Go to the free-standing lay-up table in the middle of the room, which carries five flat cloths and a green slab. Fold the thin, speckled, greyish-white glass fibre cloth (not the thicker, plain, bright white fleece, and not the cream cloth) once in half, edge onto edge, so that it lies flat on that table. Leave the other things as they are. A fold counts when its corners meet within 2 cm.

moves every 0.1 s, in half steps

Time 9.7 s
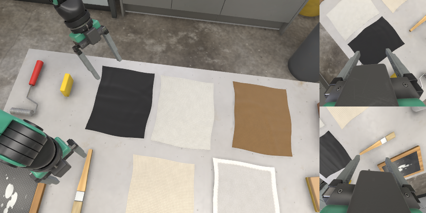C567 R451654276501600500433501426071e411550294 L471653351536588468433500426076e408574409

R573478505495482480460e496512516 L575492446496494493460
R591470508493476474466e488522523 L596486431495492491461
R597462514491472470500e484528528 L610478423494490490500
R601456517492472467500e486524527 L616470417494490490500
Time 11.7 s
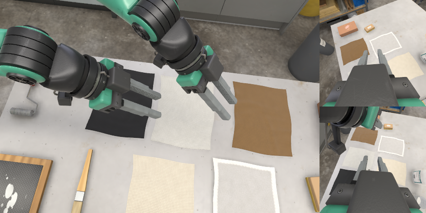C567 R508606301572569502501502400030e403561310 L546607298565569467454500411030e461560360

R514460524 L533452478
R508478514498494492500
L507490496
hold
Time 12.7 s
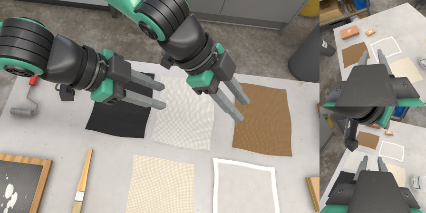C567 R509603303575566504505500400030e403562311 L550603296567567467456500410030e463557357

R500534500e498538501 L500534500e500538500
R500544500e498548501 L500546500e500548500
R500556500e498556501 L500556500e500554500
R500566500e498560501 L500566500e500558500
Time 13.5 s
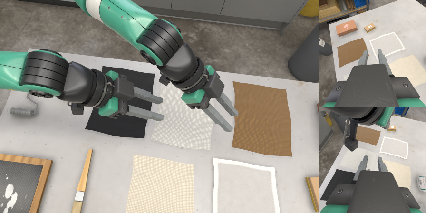C567 R509620303575566504505500400030e403578311 L550620296567567467456500410030e464572357

R500560500e500560500 L500560500e500560500
R500560500e500560500 L500560500e500560500
R500558500e500560500 L500558500e500560500
R500560500e498560501 L500560500e500560500
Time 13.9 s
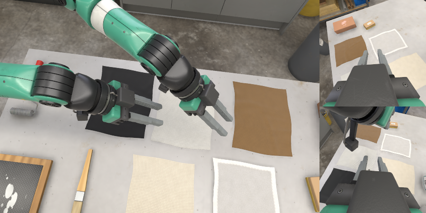C567 R509630303575566504505500400030e403587311 L550630296567567467456500410030e464581357

R500562500e498560501 L500562500e500560500
R500560500e498560501 L500560500e500560500
R500558500e500560500 L500558500e500560500
R500558500e500560500 L500558500e500560500
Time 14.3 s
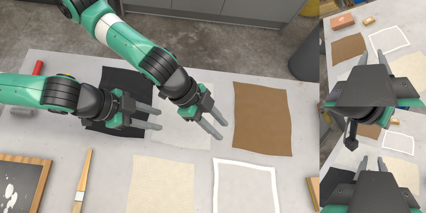C567 R509639303575566504505500400030e403596311 L550639296567567467456500410030e464590357

R500558500e500560500 L500558500e500560500
R500560500e500560500 L500560500e500560500
R500562500e500560500 L500562500e500560500
R500562500e500560500 L500562500e500560500
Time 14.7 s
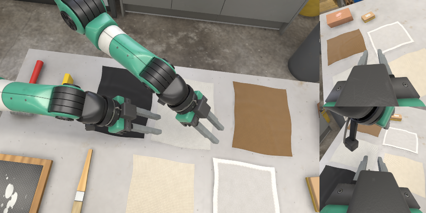C567 R509648303575566504505500400030e403605311 L550648296567567467456500410030e464599357

R500562500e500560500 L500562500e500560500
R500560500e500560500 L500560500e500560500
R500558500e500560500 L500558500e500560500
R500558500e500560500 L500558500e500560500
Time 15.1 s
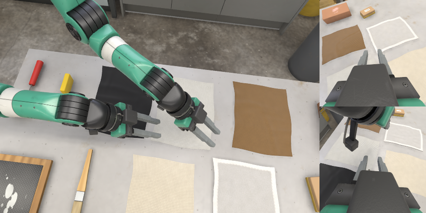C567 R509657303575566504505500400030e403614311 L550657296567567467456500410030e464608357

R500558500e500560500 L500558500e500560500
R500558500e500560500 L500558500e500560500
R500560500e500560500 L500560500e500560500
R500558500e500560500 L500558500e500560500
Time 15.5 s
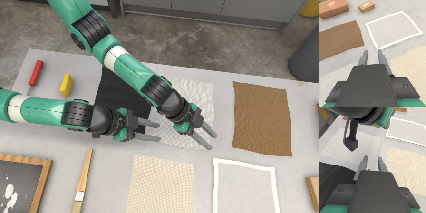C567 R509666303575566504505500400030e403624311 L550666296567567467456500410030e464618357

R500556500e500560500 L500556500e500560500
R500548500e500560500 L500548500e500560500
R500538500e500550500 L500538500e500550500
R500524500e500534500 L500524500e500534500
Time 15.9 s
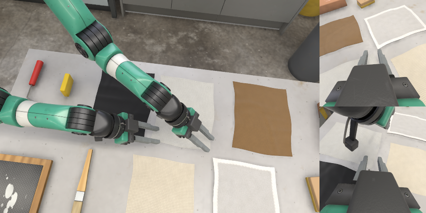C567 R509673303575566504505500400030e403633311 L550673296567567467456500410030e463627357

hold
R500506500 L500506500
hold
hold
R497528499 L498528501
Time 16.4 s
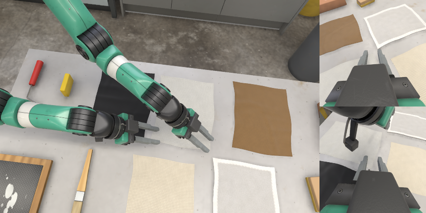C567 R509674303575566504505500400030e403635311 L550674296567567467456500410030e463629357

R496550500 L497550502498500501500
R496562500 L497560502
R496556500499500503500 L497556502
R500542500 L498542501
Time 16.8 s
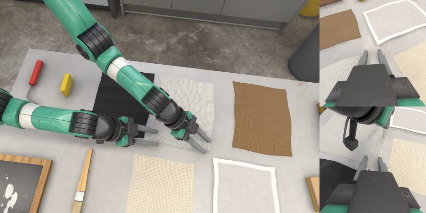C567 R508682303575566504505500400030e402635311 L549682296567567467456500410030e464628357

R500530500 L498530501
R500518500 L498518501
hold
hold
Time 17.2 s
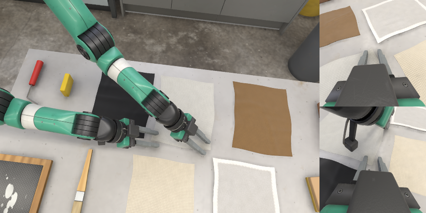C567 R509685303575566503505500400030e403634311 L549685296567566467456500410030e464628356

hold
hold
R496510500499500503470 L498508501501500502470
hold
hold
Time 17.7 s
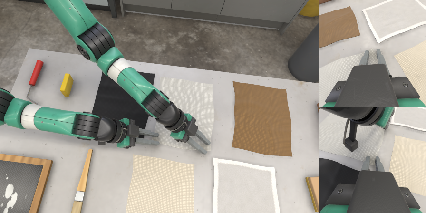C567 R509685303575566504505500400016e403634311 L550685296567566467456500410023e464628356

hold
hold
hold
hold
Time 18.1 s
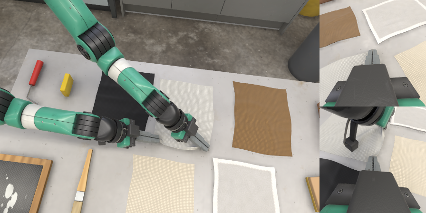C567 R509685303575566503505500400001e403634311 L550685296567566467456500410002e465627356

hold
hold
R496494509500500500500 L495494510499502498500
R499478517501500497500 L493478520497502495500
R503458536501498495500 L497456537495502491500
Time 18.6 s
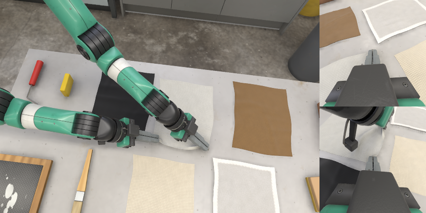C567 R509684304575566503505500400001e403635312 L549684297567566466455500411002e463629357

R509438550501496490500 L503438552493500488500
R511426566501494490500 L509426565495500487500
R511422580501492490500 L511422580493500485500
R512426593501492490500 L512426593493502485500
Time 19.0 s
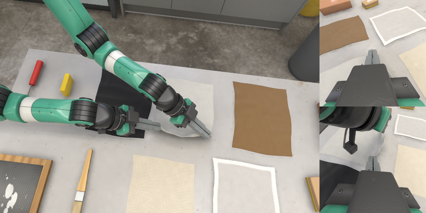C567 R510676311578563505507500400001e401636315 L550676304571561464455500411002e458637366

R513434604501492490500 L513434604493502485500
R515452610501492495500 L515452610494502490500
R516470612500490500500 L515470610495502491500
R515494607500490507500 L514494606498502497500
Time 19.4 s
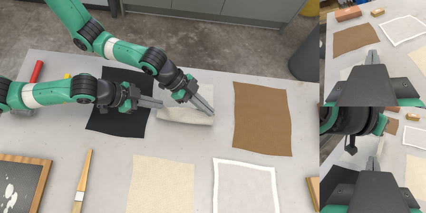C567 R512666329580560509512500401001e403635321 L552666322574555461454499411002e454642376

R516512600499490510500 L515512598
R513530592498492513500 L515528591502500503500
R512538582497492514500 L513538581503500505500
R507532559 L509532558
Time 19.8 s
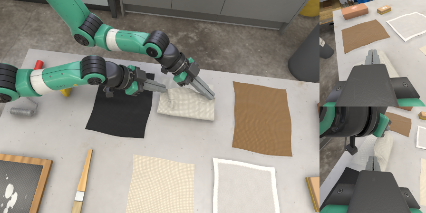C567 R515669343576564512516500401001e408630327 L554668336574555461453499412002e453644382

R503520533500496507500
hold
hold
hold
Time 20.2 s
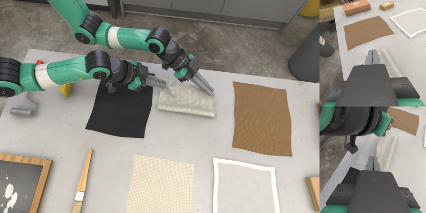C567 R515671348573567513518500402001e410628329 L555671340573556461453500412002e453644383

hold
hold
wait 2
R503518524 L503520521502500503500
R504536546500498500500 L509538542504502507500
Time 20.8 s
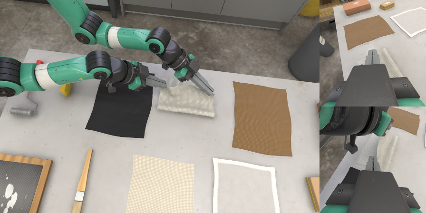C567 R515672349573567513518500402001e410628329 L555672341573557461453500412002e453644384

R505552567500496500500 L512554558505502509500
R505554571 L512556563506502510500
R504546558 L508548551507500512500
R502534543 L505536539505500513500
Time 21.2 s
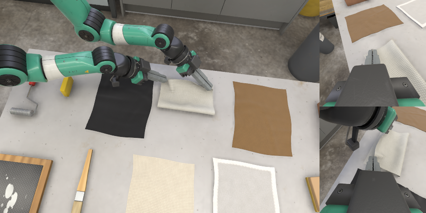C567 R516680359573567514519500402001e414623334 L557680350569562462452500412002e454644386

R500520528500498500500
R499510514 L503510512
hold
hold
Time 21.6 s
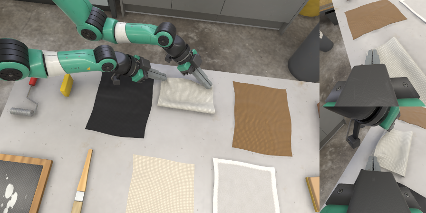C567 R516682361573567515520500402001e416620336 L557682352567564463452499412002e456643387

hold
hold
R500500500500500500529 L500500500500500500528
hold
hold
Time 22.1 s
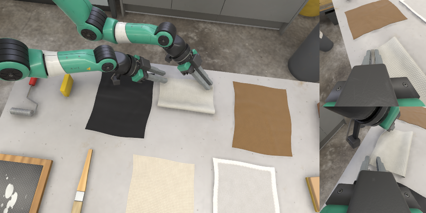C567 R516682361573567515520500402028e416620336 L557682352567564463452499412019e456643387

hold
hold
hold
R500496500 L500494500499500498500
R502486499501500497500 L500486500499500494500
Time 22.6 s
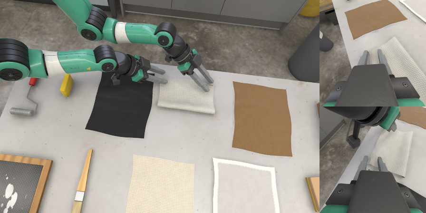C567 R516682361573567515520500402030e416620336 L557682352567564463452499412030e456643387

R503480493500500496500 L498478497498500492500
R507478484501500495500 L493478488496500493500
R510486473500500493500 L489486478497500495500
R511500468 L486500473
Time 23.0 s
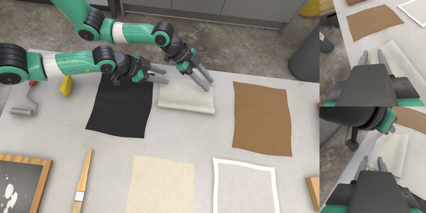C567 R517679359575564515520500402030e414622335 L556679350569561462452500412030e454644387

R510512473500500493500 L488514477500500500500
R504524488501500495500 L494524490501500502500
R499530503503500493500 L501530502502500503500
R494530513503500493500 L508530509
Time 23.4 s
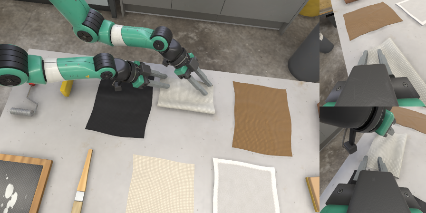C567 R518682357577562516520500402030e415622333 L555682349569562462452500412030e453644386

R487524517501500497500 L510526513502500503500
R485516518499500503500 L512518512
R484504516496500509500 L512502512502500503500
R488486514497500514500 L511486510502500503500
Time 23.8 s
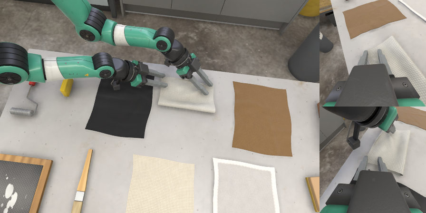C567 R516684359576563515520500402030e414622335 L557684350568563463452500412030e455643386

R488460512 L504460511499500498500
R487426510500500500500 L498426515491500485500
R479400508502500492500 L486398523485500474500
R465388507504500484500 L472386531482500466500
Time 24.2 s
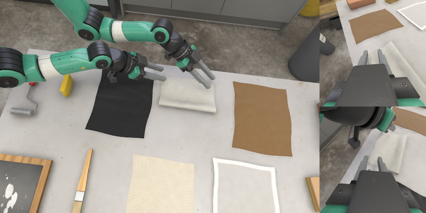C567 R514674361576564515520500402030e410627334 L556674353572557460452499412030e453644388

R464400505502500485500 L469400530484500470500
R473434502503500489500 L477432521
R487466501
hold
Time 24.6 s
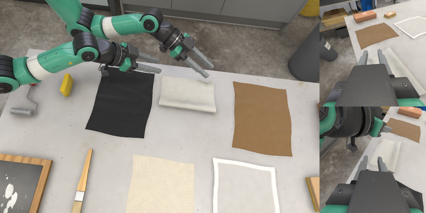C567 R510664361579559516520500402030e403633333 L553663356578547458452500412030e446647390

hold
hold
hold
hold
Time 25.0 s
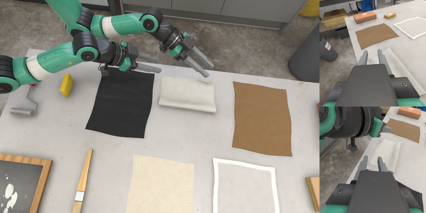C567 R510663361579559516520500402030e403633333 L553663356578546457452500412030e446647390

hold
hold
hold
hold
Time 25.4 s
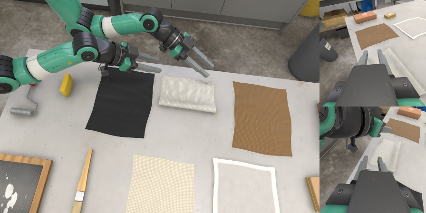C567 R510663361579559516520500402030e403633333 L553663356578546457452500412030e446647390

done
